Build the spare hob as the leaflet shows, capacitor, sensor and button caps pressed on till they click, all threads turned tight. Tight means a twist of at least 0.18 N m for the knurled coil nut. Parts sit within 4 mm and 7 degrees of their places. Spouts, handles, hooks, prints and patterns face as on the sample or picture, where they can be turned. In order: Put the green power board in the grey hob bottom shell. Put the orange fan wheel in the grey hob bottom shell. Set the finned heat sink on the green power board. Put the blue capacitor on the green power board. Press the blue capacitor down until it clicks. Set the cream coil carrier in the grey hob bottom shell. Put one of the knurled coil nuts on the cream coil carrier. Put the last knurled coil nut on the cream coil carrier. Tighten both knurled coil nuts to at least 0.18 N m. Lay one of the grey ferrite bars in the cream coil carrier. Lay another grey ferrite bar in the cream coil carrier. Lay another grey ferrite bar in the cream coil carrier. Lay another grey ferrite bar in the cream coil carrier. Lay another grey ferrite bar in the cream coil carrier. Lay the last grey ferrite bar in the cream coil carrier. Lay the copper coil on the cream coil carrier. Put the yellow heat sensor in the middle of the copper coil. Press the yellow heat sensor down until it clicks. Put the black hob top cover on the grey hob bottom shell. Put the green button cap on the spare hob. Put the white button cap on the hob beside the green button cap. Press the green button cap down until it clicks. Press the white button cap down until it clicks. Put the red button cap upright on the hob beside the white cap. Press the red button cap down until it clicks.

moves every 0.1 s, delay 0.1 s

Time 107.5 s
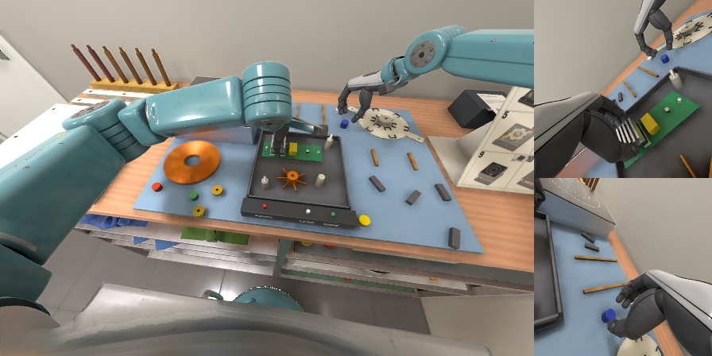C555 R560584367500600500455500590032t515523624i523570626m506570625e600522281 L505584337501600506488507401037t515479624i524427625m507427625e430555312

R500501500 Lt501481495i499510498m500509497
R500507500 L500502500t502471491i498514496m499514495
R499514500 L501504500501500500500t503469490i498515496m499515495
R499516500 L501504500t503469490i498516496m499516495
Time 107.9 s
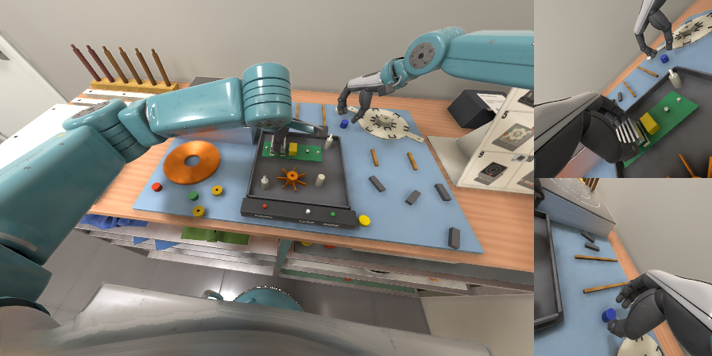C555 R560586367500600500455500590032t515523624i523570626m506570625e600523282 L505584337501600506488507401036t515479624i524427625m507427625e430555312

R500514500t500503500i500496500m500497500 L500503500
R500508500t500505500i500494500m500495500 L500502499
R500504500t500505500i500494500m500495500 L500501498499500500500
R500501500t500505500i500494500m500495500 L500501498497500500500
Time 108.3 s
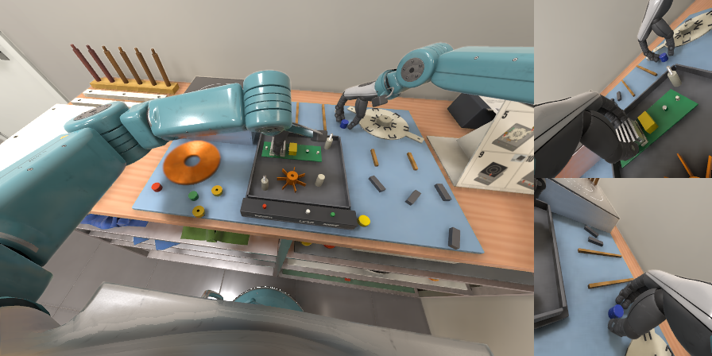C555 R560591367500600500456500590027t515526624i523567626m506567625e600525282 L506586336501600507488507401036t515478624i523428625m506428625e430556311

Rt500504500i500494500m500495500 L500502500495500501500
Rt500504500i500494500m500495500 L500502502495500501500
Rt500499500i500499500m500495500 L500502502496500500500
Ri500500499m500494500
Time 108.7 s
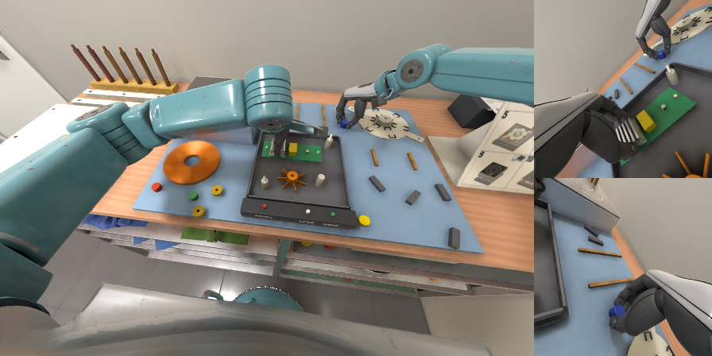C555 R560591367500600500455500590017t515529625i524561626m506561626e600525282 L506586336500600502488502401036t515478624i523427625m506427625e431556311

Rt501508498i499494498m500497498
Rt502520494i499489496m500494496
Rt502522493i499489497
Rt502524492i498488496m499491496 Lt502476494i499512498m500512497
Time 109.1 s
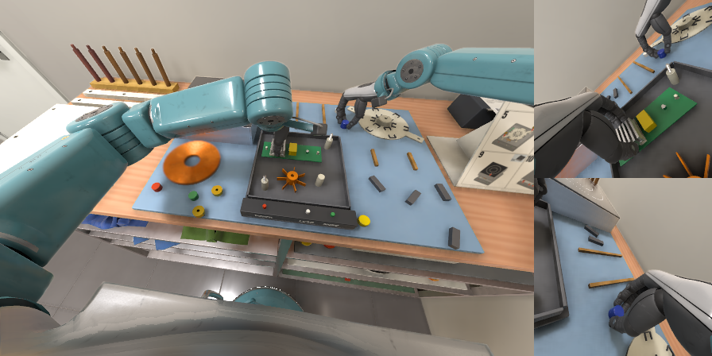C555 R560591367500600500455500590015t515529624i524560625m507559625e600525282 L506587336500600500488500401036t515478624i523427625m506427625e431556311

Lt500492498i500504499m500504499
Ri497487496 Lt500501500i500499500m500499500
L500499500t500501500i500499500
Lt500501500i500498500m500498500
